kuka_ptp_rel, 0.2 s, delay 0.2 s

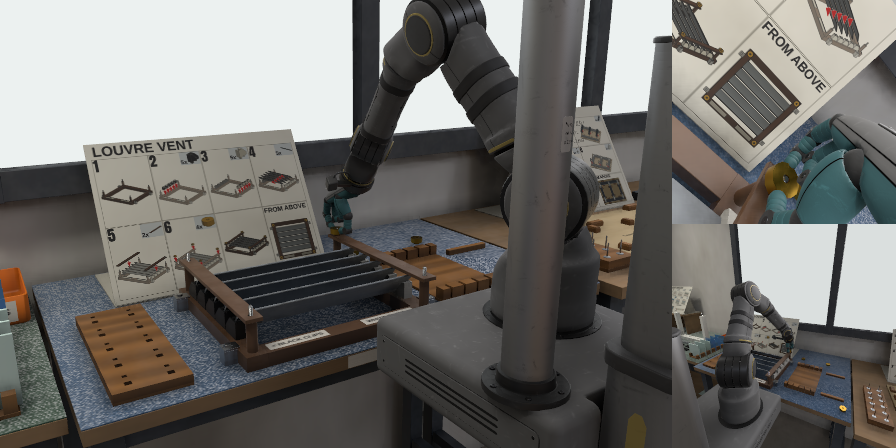R joints -29 30 -32 109 55 13 -43, 555 17 78, -1 0 -100, 100 -4 -1, 11, tips 12 23 90, 14 58 91, 6 36 58. Torso joints 521. Base. Camera -466 625 421, 83 -49 -26, -51 -86 -1

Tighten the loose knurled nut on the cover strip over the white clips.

PTP_REL {A1 -7.10, A2 12.59, A3 -10.40, A4 -4.38, A5 -1.88, A6 10.66, A7 22.36}
GRIP(0.0)
SET_middle({middle_x 0.2, middle_y 0.0, middle_z -1.5})
